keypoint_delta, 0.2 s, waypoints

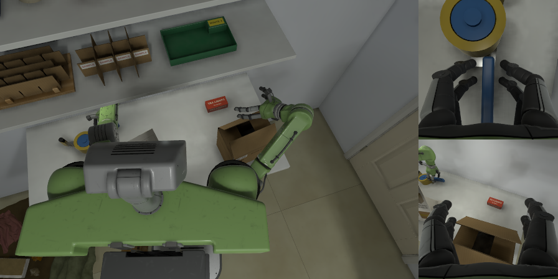R 185 955 611, -56 57 60, 73 0 68, 126, tips 18 -74 146, 18 74 147, -18 74 147, -18 -74 146. L -566 1298 646, -44 87 -24, -47 0 88, 42, tips 18 28 147, 18 -29 147, -18 -29 147, -18 29 147. Base. Camera 1335, 1 91 42, 100 -1 0

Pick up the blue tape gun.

R500500500t500499500i500500500m500500500r500500500 L501504500503500493495501509t500495500i500505500m500505500r500495500 B500500500
